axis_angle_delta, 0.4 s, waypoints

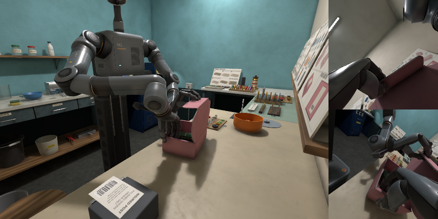R 551 -188 898, 0 1 -100, -11 99 1, 27, tips 17 25 124, 25 68 124, 6 68 125, -14 68 121. L 597 -28 1034, 99 11 1, 1 0 -100, 0, tips 17 -37 123, 24 -50 124, 6 -51 125, -13 -51 121. Base. Camera 902 -670 1204, -58 76 -30, 80 61 -1

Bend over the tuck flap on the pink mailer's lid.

right position: 0.1 0.0 -0.1; rotation: -0.10 0.99 0.04 0.1; gripper: 2.6; thumb: 0.0 0.0 0.0; index: 0.0 0.0 0.0; middle: 0.0 -0.1 -0.1; ring: 0.0 0.0 0.0
left position: -0.3 -0.6 -0.7; rotation: -0.13 0.99 -0.09 2.5; thumb: 0.0 0.1 0.0; index: 0.0 -0.2 0.1; middle: 0.0 -0.1 0.0; ring: 0.0 -0.2 0.0
base: 0.0 0.0 0.0
